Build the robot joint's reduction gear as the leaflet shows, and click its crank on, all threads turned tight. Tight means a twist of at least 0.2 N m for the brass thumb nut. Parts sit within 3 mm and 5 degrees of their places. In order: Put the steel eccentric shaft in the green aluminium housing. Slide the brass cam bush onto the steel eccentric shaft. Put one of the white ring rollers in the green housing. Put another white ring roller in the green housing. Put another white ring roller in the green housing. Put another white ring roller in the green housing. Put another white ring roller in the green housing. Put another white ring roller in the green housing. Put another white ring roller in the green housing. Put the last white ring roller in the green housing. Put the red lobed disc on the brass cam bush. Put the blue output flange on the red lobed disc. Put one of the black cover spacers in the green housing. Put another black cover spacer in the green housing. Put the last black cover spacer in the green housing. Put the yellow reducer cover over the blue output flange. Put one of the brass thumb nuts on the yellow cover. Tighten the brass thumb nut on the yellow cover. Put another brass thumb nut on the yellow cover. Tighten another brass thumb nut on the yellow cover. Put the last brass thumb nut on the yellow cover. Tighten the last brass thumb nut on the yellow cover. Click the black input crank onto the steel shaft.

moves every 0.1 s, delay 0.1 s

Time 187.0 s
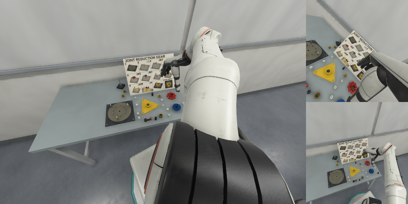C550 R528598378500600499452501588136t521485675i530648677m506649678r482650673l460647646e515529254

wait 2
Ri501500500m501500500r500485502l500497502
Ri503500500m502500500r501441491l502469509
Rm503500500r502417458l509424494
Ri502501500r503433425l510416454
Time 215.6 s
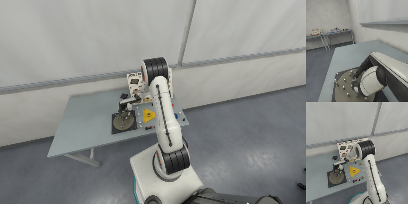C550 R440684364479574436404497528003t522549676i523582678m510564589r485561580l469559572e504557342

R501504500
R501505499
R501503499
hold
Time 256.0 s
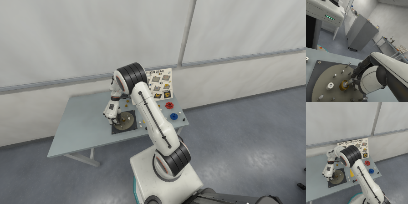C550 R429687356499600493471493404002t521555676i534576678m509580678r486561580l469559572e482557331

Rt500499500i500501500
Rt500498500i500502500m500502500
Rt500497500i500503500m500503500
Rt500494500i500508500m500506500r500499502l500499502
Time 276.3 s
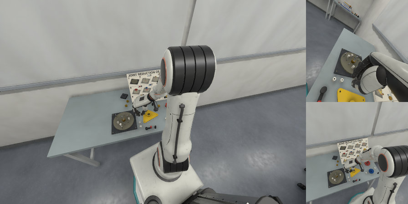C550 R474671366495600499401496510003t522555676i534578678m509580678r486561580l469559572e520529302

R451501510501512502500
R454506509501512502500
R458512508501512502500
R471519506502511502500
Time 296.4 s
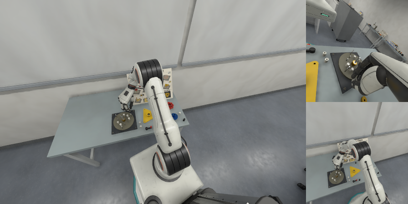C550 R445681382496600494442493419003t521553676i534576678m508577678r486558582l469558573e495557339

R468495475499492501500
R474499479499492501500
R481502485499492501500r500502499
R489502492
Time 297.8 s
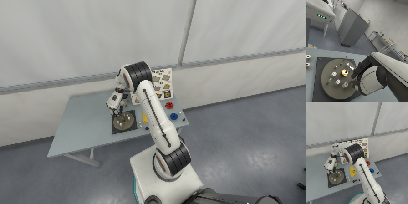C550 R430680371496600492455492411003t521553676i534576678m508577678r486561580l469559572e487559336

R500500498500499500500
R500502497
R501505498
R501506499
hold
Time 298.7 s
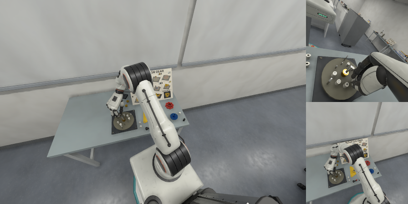C550 R430683371496600492456491411003t521553676i534576678m508577678r486561580l469559572e487560337

R501513500
R501510499
R501502499501500500500
hold
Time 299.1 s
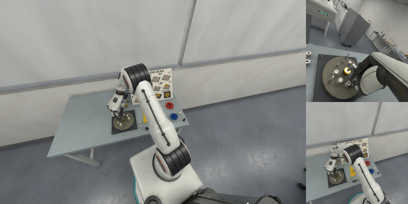C550 R430687370497600492456491411003t521553676i534576678m508577678r486561580l469559572e486561338

hold
R501499500t500507499i499496499m500497499
Rt500502500i500499500m500499500
Rt500499500i500501500m500501500
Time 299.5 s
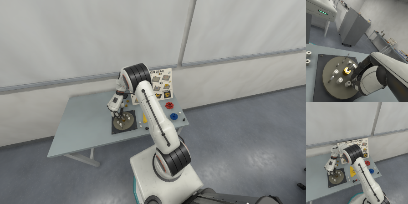C550 R430686370497600493456492411003t521552676i534576678m508578678r486561580l469559572e486561338

Rt500499499
Rt500498499i500502499m500502499
Rt500498500i500502500m500502500
Rt500494500i500508500m500507500r500499502l500499502
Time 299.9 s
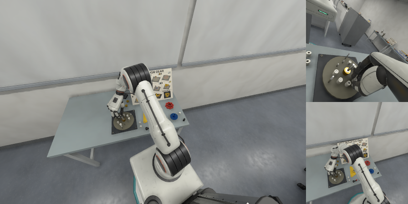C550 R430686371497600493456492411008t520550676i534578678m508580678r486561580l469559572e486561338

Ri499510500m500507500r500500505
Rt501497501i500507500r500499506l501497507
Ri500503500r500495506l501499505
R501497499r500496506l502497505
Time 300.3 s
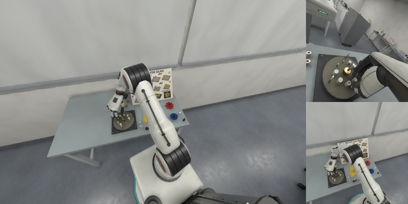C550 R430686371497600493456492411021t521545677i534588678m509587678r486560586l469556577e486561338

R502487500500502500500r500499507l501498504
R504476501500505500500l501499504
R515472506500510500500r500500503
R528474511500515500500r500500501l500501502
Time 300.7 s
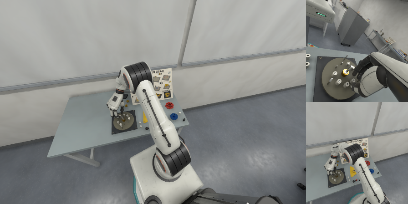C550 R432680371497600493451492413021t521545677i534588678m509587678r486557593l470555583e490555335

R540478515500518500500
R546483517500518500500
R549488516499516500500
R550491515500515500500
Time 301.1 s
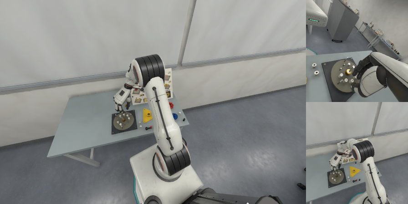C550 R446672377495600495432493427021t521545677i534588678m509587678r486557594l470555584e500548332

R551493513500515499500
R551495511500515499500
R552497510500514499500
R553497509500514499500
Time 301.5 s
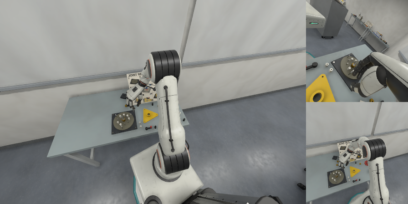C550 R470669384493600496416492447021t521545677i534588678m509587678r486557594l470555584e516543329

R553498508500514499500
R553499507500514498500
R553501505500513498500
R553502503500513499500
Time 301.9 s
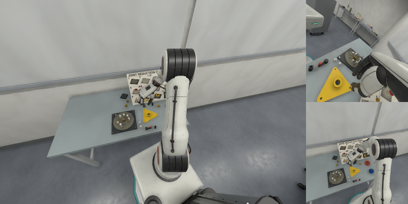C550 R490668388492600497407492464021t521545677i534588678m509587678r486557594l470555584e523541327

R553502502501514499500
R553503501501514498500
R553504500500514498500
R552505498500514498500
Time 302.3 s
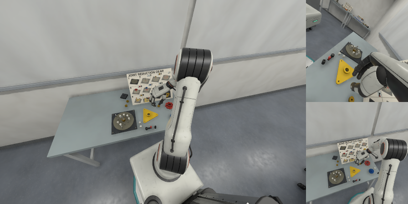C550 R516670390492600499401492487021t521545677i534588678m509587678r486557594l470555584e536540324

R552506496500514498500
R552506495500514499500
R552508494500515499500
R551510493500516498500
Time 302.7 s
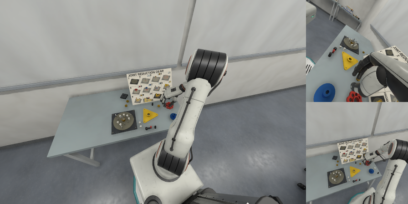C550 R539672388492600500401492509021t521545677i534588678m509587678r486557594l470555584e546541322

R549512491500517498500
R545514491500517498500
R535517491500516498500
R524518493499515498500
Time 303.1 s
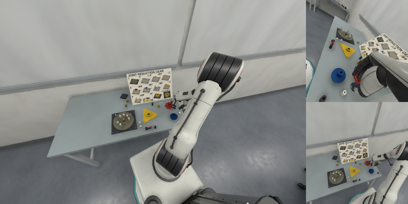C550 R557677386492600502405492531021t521545677i534588678m509587678r486557594l470555584e553542319

R512512496500510498500
R503504499
R499500500500500499500
hold
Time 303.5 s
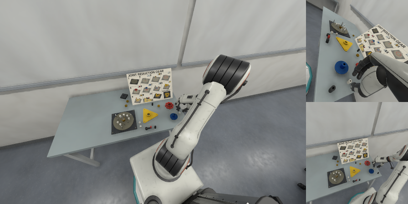C550 R564683384494600503411493545021t521545677i534588678m508587678r486557594l470555584e556543318

hold
hold
hold
R499499500
R498499500
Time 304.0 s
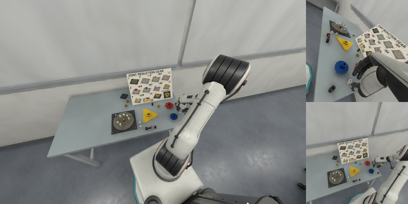C550 R564683384494600502411493545021t521545677i534588678m509587678r486557594l470555584e556543319

hold
hold
hold
R498507498
R497514497
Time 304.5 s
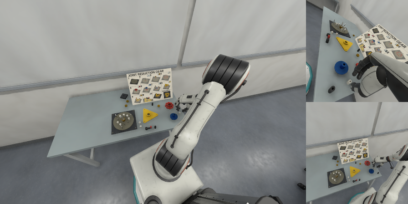C550 R564683384494600502411494545021t521545677i534588678m509587678r486557594l470555584e556543319

R497516496
R498513496
R499511497
R499508499
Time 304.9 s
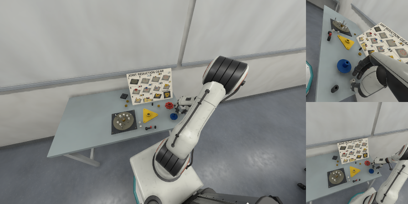C550 R563689383494600502411493545021t521545677i534588678m509587678r486557594l470555584e558546321

hold
hold
R500499499
hold
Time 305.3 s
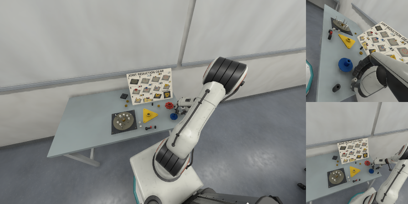C550 R563691383494600502411493545021t521545677i534588678m509587678r486557594l470555584e559547322

hold
hold
Rt500506500i500495500m500496500
hold
Rt500506500i500494500m500496500
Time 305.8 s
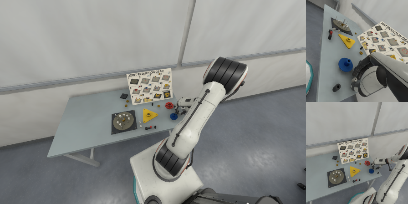C550 R563691382494600502411493545013t521550677i534584678m508584678r486557594l470555584e559547322

Rt500506500i500494500m500496500
Rt500506500i500494500m500496501
Rt500503499i500494499m500495500
Rt500504498i499498499m500499499
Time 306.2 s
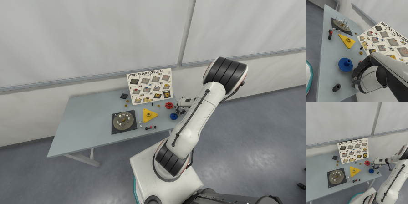C550 R563691382494600502411493545005t521554678i534579679m509581679r486557594l470555584e559547322

R499500500t501508497i499498499m500498498r500501497l500500498
Rt501512496i498497498m500497497r500500496l501501496
Ri499495498r500500496
R498494500500499499500r500500496l501501496
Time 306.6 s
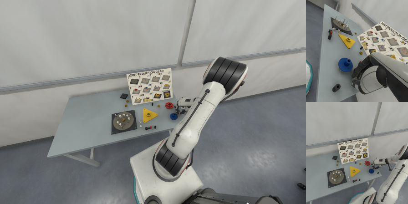C550 R563691383494600502411493545003t522555676i534579678m509580677r486557590l470556581e559547322

R495486500500497499500r500500496l501501497
R486479502500495500500r500501496l501501497
R473477504500493500500r500501496l500501497
R462477506500492500500
